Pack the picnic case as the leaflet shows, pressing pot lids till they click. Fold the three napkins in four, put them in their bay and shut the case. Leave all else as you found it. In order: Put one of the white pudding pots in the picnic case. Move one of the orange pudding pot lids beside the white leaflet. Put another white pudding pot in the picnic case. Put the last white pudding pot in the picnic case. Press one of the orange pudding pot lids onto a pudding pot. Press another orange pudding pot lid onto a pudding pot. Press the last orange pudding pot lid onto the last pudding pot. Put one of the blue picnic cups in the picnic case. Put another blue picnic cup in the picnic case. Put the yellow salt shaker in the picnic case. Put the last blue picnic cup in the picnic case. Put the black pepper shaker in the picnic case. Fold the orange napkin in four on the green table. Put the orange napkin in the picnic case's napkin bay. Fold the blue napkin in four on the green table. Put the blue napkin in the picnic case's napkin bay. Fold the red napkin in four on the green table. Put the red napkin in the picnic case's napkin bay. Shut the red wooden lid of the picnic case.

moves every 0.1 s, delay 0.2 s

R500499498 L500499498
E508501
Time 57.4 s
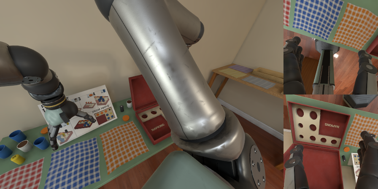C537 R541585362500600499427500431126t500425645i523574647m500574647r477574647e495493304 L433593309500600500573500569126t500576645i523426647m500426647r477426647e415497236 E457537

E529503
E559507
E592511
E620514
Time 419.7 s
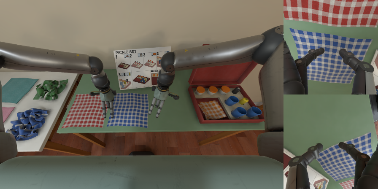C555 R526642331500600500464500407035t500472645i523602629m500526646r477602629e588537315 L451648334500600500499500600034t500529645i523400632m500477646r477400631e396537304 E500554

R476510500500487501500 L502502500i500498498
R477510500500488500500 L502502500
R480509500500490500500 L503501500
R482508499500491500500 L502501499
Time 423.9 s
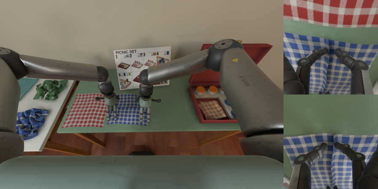C555 R507663332500600500501500400012t500485645i523602629m500515647r477602629e567549320 L453662336501600500499500600012t500517645i523398629m500487647r477398629e399549307 E500554

Rm500496500 Lt500496500m500505500
Rt500505500m500495500 Lt500496500m500505500
Rt500506500m500495500 Lt500496500m500505500
Rt500506500m500495500 Lt500496500m500505500
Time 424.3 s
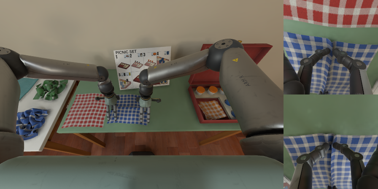C555 R507663332500600500501500400004t500489645i523602629m500511647r477602629e567549320 L453662337501600500499500600001t500512645i523398629m500493647r477398629e399549307 E500554

Rt500506500m500494500 Lt500498500m500503500
Rt500502499m500498499 Lt500496498i500501501m500506497r500501501
Rt500506497i500499501m500492496r500499501 Lt500492497i500505504m500512495r500505505
Rt500510495i500494505m500486494r500495504 Lt500491496i500506505m500514493r500506505
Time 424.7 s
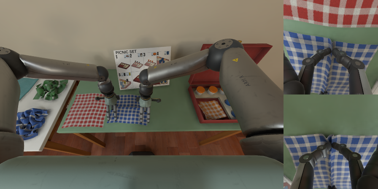C555 R507663332500600500501500400000t500492646i523602629m500509648r477602629e567549320 L453662337501600500499500600000t500512645i523398629m500494647r477398629e399548308 E500554

Rm500485494r500494505 Li500506505r500506505
Rt500510496i500494505r500494505 Li500506505r500506505
Ri500494505r500494505 Li500506505r500506505
Ri500493505r500494505 Li500507505r500507505
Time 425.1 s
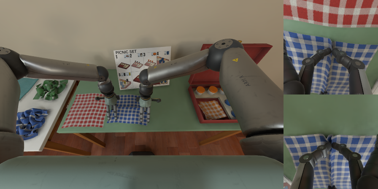C555 R507663332500600500501500400000t500493646i523597634m500509647r477597634e567549320 L453662337501600500499500600000t500512645i523404635m500494647r477404635e399548307 E500554

Ri500493505r500493505 Li500507504
Ri500493504 Li500506504
Ri500493504 Li500506504r500503502
R501498499i500494504r500497502 L500498499i500507504r500504502
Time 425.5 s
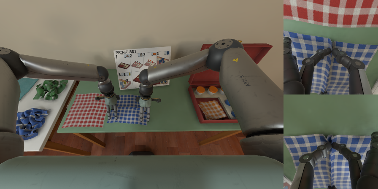C555 R507663332500600500501500400000t500493646i523589639m500509647r477590639e567549320 L453662337501600500499500600000t500512645i523412640m500494647r477411640e399548307 E500554

R501493499i500494503r500496502 L500493499i500503502
R501490499 L500489499
R501488499i500498501 L501488499i500501500r500503502
R502488500i500497501r500496502 L502488499i500500499r500504502
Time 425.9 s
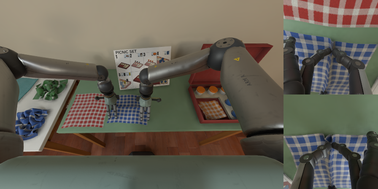C555 R507661331500600500501500400000t500493646i523582644m500509648r477586642e568547320 L453660336501600500499500600000t500512645i523416643m500494647r477415642e398547306 E500554

R502488502i500497501r500496502 L502488500
R503489503i500497501r500496502 L502489501i500502501r500501500
R503490503i500498501r500497502 L502490501i500505502r500502500
R502490503r500497501 L502490501r500502501
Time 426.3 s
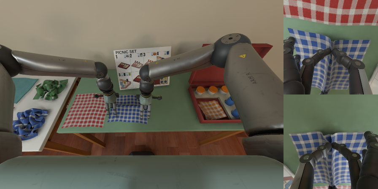C555 R508656333500600500501500400000t500493646i523579645m500509648r477582644e570544320 L453655337501600500499500600000t500512645i523417643m500494647r477419644e398544306 E500554

R502491502 L502491501r500504501
Rr500499500 L501494500
R501498499r500499500
hold
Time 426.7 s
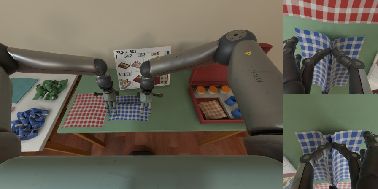C555 R508652334500600500501500400000t500493646i523578645m500509648r477579645e570542319 L454652337501600500499500600000t500512645i523422645m500494647r477423645e398543306 E500554

hold
hold
R501500499
R502500499
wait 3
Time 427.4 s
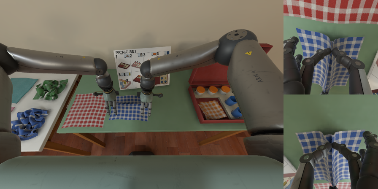C555 R509653334500600500501500400000t500493646i523578645m500509648r477578645e571542319 L454652337501600500499500600000t500512645i523422645m500494647r477423645e398543306 E500554

hold
R504495500 L503494500
R507490502 L506490502
R508488504 L508487503
R509487505 L509486503
R509486505 L509486504
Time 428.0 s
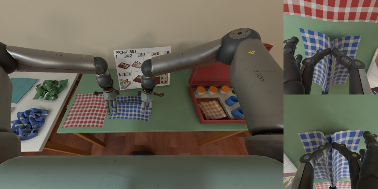C555 R510650335500600500501500400000t500493646i523578645m500509648r477578645e573540319 L455649338501600500499500600000t500512645i523422645m500494647r477423645e399541307 E500554

R509487504 L508487504
R509487504 L509487503
R510487504 L510487503
R511487505 L510487504
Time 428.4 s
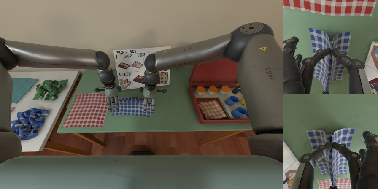C555 R514644337500600500501500400000t500493646i523578645m500509648r477578645e577537318 L459643340501600500499500600000t500512645i523422645m500494647r477423645e401538308 E500554

R511488505 L510488504
R511488505 L511488504e511491504
R512489505 L511489504
R512489505 L511489504
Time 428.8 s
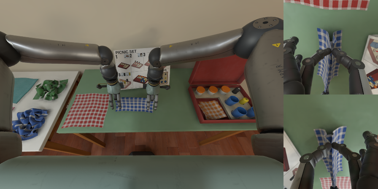C555 R518639340500600500501500400000t500493646i523578645m500509648r477578645e581533316 L463638342501600500499500600000t500512645i523422645m500494647r477423645e405535309 E500554

R512490504 L512490504
R512489504 L512490504
R512490505 L511490503500500501500
R511491504 L510491503
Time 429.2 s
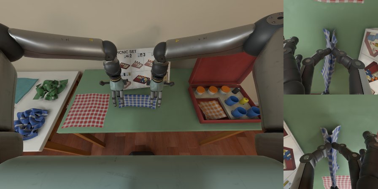C555 R523635342500600500501500400000t500493646i523578645m500509648r477578645e585531314 L468634344501600500499500600000t500512645i523422645m500494647r477423645e409533311 E500554

R509493503e502495498 L508492503
R505495501e500495499 L504495501
hold
hold
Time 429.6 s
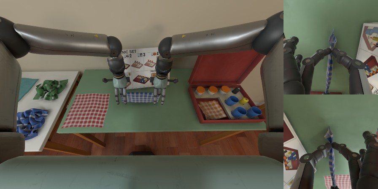C555 R527632345500600500501500400000t500493646i523578645m500509648r477578645e587528313 L472631346500600500499500600000t500512645i523422645m500494647r477423645e413531312 E500554

hold
hold
hold
hold
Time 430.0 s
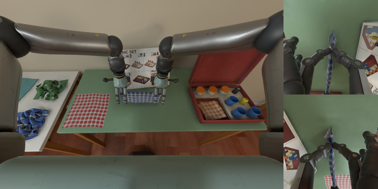C555 R527632345500600500501500400000t500493646i523578645m500509648r477578645e587528313 L472631346500600500499500600000t500512645i523422645m500494647r477423645e413531312 E500554

hold
hold
hold
hold
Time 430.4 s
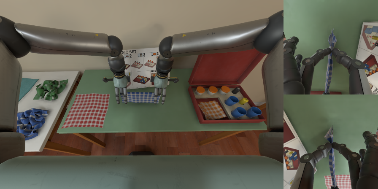C555 R527632345500600500501500400000t500493646i523578645m500509648r477578645e587528313 L472631346500600500499500600000t500512645i523422645m500494647r477423645e413531312 E500554

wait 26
R500504496 L499504496
R500509494 L499508493
R501510493 L500510492
R501510492 L500510492
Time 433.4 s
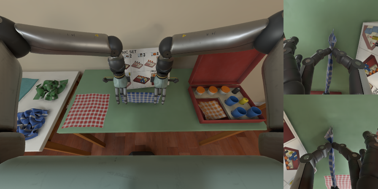C555 R527633344500600500501500400000t500493646i523578645m500509648r477578645e587530313 L472632345500600500499500600000t500512645i523422645m500494647r477423645e412532312 E500554

R501510490 L500510491
R500509489 L500509490
R500508490 L500508489
R500508490 L500508489
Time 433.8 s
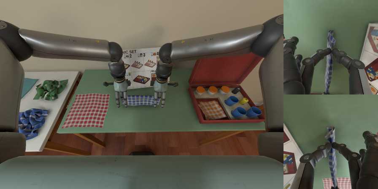C555 R528638340500600500501500400000t500493646i523578645m500509648r477578645e588532314 L472637342500600500499500600000t500512645i523422645m500494647r477423645e412535312 E500554

R500508489 L500508489
R500508489 L500508489
R500507489 L500507489
R500507489 L500507489
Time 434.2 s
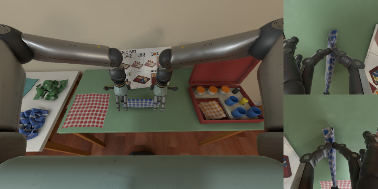C555 R528642336500600500501500400000t500493646i523578645m500509648r477578645e589535314 L472641338500600500499500600000t500512645i523422645m500494647r477423645e411538312 E500554

R500508489 L499508488
R501508489 L499508489
R501508489 L500508489
R500508489 L500508490
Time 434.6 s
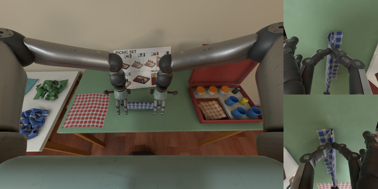C555 R527646332500600500501500400000t500493646i523578645m500509648r477578645e589537314 L472645333500600500499500600000t500512645i523422645m500494647r477423645e410540312 E500554

R500508490 L500508490
R500509490 L500508489
R501509489 L500508490
R501508489 L500508490
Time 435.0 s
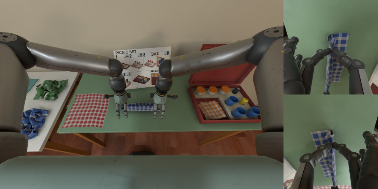C555 R528649328500600500501500400000t500493646i523578645m500509648r477578645e590540315 L472649329500600500499500600000t500512645i523422645m500494647r477423645e409543312 E500554

R500508490e499503501 L500508489
R500509490 L500509490
R500508490 L500509490e501504501
R500508490 L500508490
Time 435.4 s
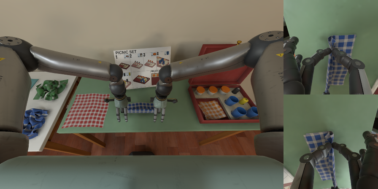C555 R528653324500600500501500400000t500493646i523578645m500509648r477578645e589542315 L472652325500600500499500600000t500512645i523422645m500494647r477423645e409545312 E500554

R500509490 L500508490
R500509490 L500509489
R500509490 L500509490
R500508490 L500508490
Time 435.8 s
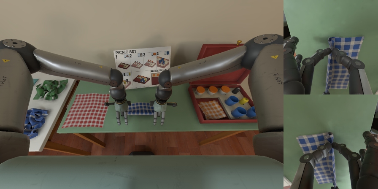C555 R528657319500600500501500400000t500493645i523578645m500509648r477578645e589545315 L472656321500600500499500600000t500512645i523422645m500494647r477423645e410548313 E500554

R500507490 L500507490
R501507491 L499506491
R501504494 L499504494
L500501498
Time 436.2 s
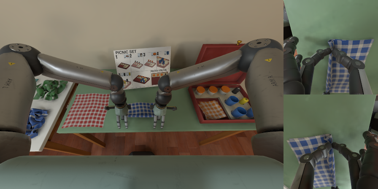C555 R528661315500600500501500400000t500493645i523578645m500509648r477578645e589548316 L472660317500600500499500600000t500512645i523422645m500494647r477423645e410550313 E500554

hold
hold
R500499497 L500499497m500513494r500499500
R500499495t500502498i500507497m500493496r500506497 L500499495t500497498i500493497m500505496r500493497
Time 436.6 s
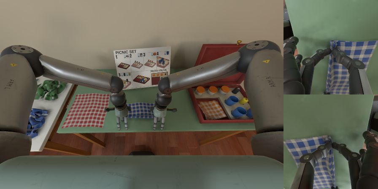C555 R528662315500600500501500400000t500493645i523578645m500509648r477578645e589548316 L472661316500600500499500600000t500512645i523422645m500494647r477423645e410551313 E500554

R500499494t500489499i500515492m500506498r500514492 L500499494t500508499i500483491m500491499r500486493
R500499493t500481500i500523485m500516499r500519489 L500498493t500515500i500481489m500481500r500481489
R500499493t500480500m500518500r500515490 L500498493t500517501i500485490m500479501
R500499494i500510492r500511492 L500499494t500512501i500490492m500486501r500488491
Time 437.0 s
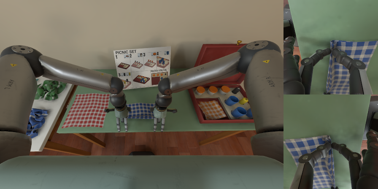C555 R528662313500600500501500400007t500487645i523591639m500512646r477589639e589548316 L472661314500600500499500600010t500516644i523409638m500488646r477411639e410551313 E500554

R500499494i500505495m500506500r500508494 L500499494t500506500i500493494r500492493
R500499494t500497500 L500499494t500502500
R500499494 L500499493
R500498494 L500499493r500499499
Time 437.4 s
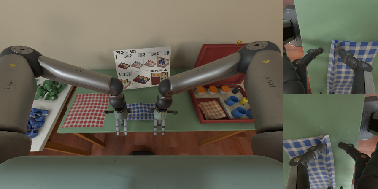C555 R528662310500600500501500400034t500473645i523601630m500525646r477602630e589548316 L472661312500600500499500600035t500527645i523398630m500475647r477399630e409551313 E500554

R500498494i500501500 L500498494
R500499494 L500498494
hold
hold
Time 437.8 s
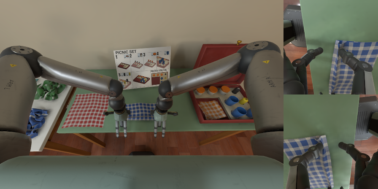C555 R528661308500600500501500400035t500473645i523604628m500525646r477603629e589548316 L472660310500600500499500600035t500527645i523398629m500475647r477398629e409551313 E500554

hold
R500495494 L501498496
R500490490 L501496493
R499482493e501487499 L499491493
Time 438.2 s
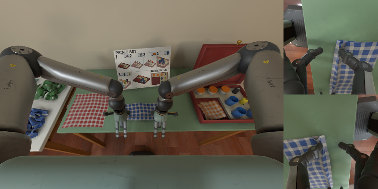C555 R528661307500600500501500400035t500473645i523603629m500525646r477603629e589548315 L472660309500600500499500600035t500527645i523398629m500475647r477398629e409551313 E500554

R499477497500501500500e500481499 L498487494e498489498
R497478501500506500500e499483499 L497484497
R496484505500511500500e501492499 L496483500
R495491508500514500500e500498500 L492485503
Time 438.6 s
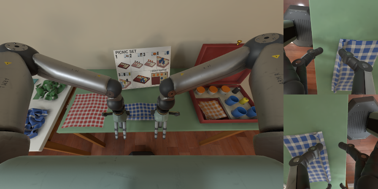C555 R527652306500600500497500400035t500473645i523603629m500525646r477603629e589542315 L472655307500600500499500600035t500527645i523398629m500475647r477398629e408547312 E500554

R494493509500516500500e497498501 L489488506
R493494510500517500500e494497502 L487492508
R492494510500518500500e495499502 L485496508
R493494509500517500500 L485498509
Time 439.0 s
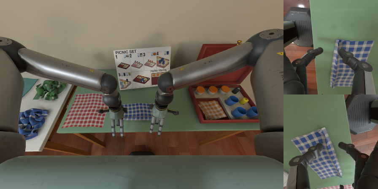C555 R525649310500600500473500404035t500473645i523603629m500525646r477603629e588540315 L467650309500600500499500600035t500527645i523398629m500475647r477398629e403543309 E500554

R494495509500517500500 L485498510
R493494510500518501500 L486497510
R493494509500518501500 L486498509
R493496508500517500500 L485498509
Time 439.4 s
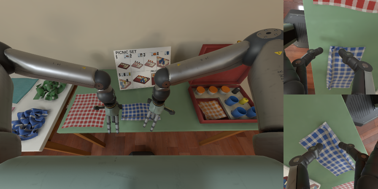C555 R522647315500600500448500414035t500473645i523603629m500525646r477603629e587540316 L460649314500600500499500600035t500527645i523398629m500475647r477398629e397542306 E500554

R491498508500518500500 L485497509
R490499508500518500500 L486497509
R489499507500517500500 L486498509
R489500507500517500500e488503503 L485498509
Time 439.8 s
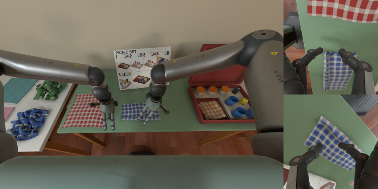C555 R518646319500600500427500432035t500473645i523603629m500525646r477603629e584542317 L454649318500600500499500600035t500527645i523398629m500475647r477398629e392541302 E500554

R489501506500517500500e488502503 L485498509
R489500507500518501500 L485497510
R489499507501518501500 L486497510e494496495
R490500507500518500500 L486498509e494496495
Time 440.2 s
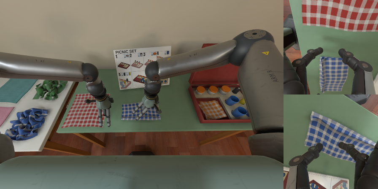C555 R512645322500600500411500454035t500473645i523603629m500525646r477603629e579542318 L447647323500600500499500600035t500527645i523398629m500475647r477398629e387540298 E500554

R490500507500517500500 L486498509
R490501506500516500500 L486498509
R490500506500516501500 L486497509
R491500505500514501500e489498501 L488497508
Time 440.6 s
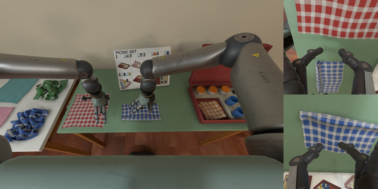C555 R508646326501600500402500479035t500473645i523603629m500525646r477603629e574545319 L440647328500600500499500600035t500527645i523398629m500475647r477398629e384540296 E500554

R494500504501511500500e488491501 L490498506
R496499502501508500500e493494501 L492498504
R498499501500505500500e497499501 L495498503
R500500500500503500500e497500500
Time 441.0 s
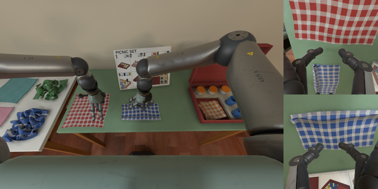C555 R504647328500600500400500496035t500473645i523603629m500525646r477603629e570543319 L435647331500600500499500600035t500527645i523398629m500475647r477398629e383540294 E500554

Re499501500 L501499500
hold
hold
hold
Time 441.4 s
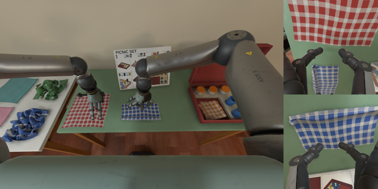C555 R504647328500600500400500499035t500473645i523603629m500525646r477603629e570543319 L435646331500600500499500600035t500527645i523398629m500475647r477398629e382539293 E500554

hold
hold
L502499499
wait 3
R498504498500499500500
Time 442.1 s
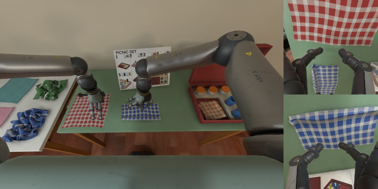C555 R504647328500600500400500499035t500473645i523603629m500525646r477603629e570543320 L435646331500600500499500600035t500527645i523398629m500475647r477398629e382539294 E500554

R496509498
R496512498500498500500
R496513497
R496513496500498501500
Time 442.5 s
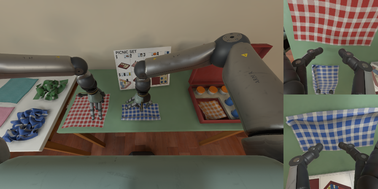C555 R502651328501600500400501497035t500473645i523603629m500525646r477603629e568546320 L435646331500600500499500600035t500527645i523398629m500475647r477398629e382539294 E500554

R496512497
R497513497501499500500
R497513497501498500500
R498513498
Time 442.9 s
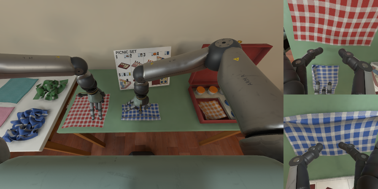C555 R500656327500600500400500495035t500473645i523603629m500525646r477603629e565550320 L435646331500600500499500600035t500527645i523398629m500475647r477398629e382539294 E500554

R499513499
R500512499
R501511499
R501506499
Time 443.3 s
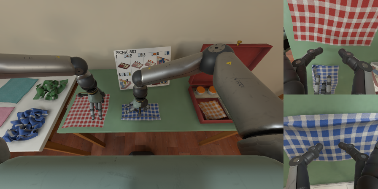C555 R499662327500600500400500494035t500473645i523603629m500525646r477603629e563554320 L435646331500600500499500600035t500527645i523398629m500475647r477398629e382539294 E500554

hold
hold
hold
Rt500504500m500497500
Rt500505500m500496500
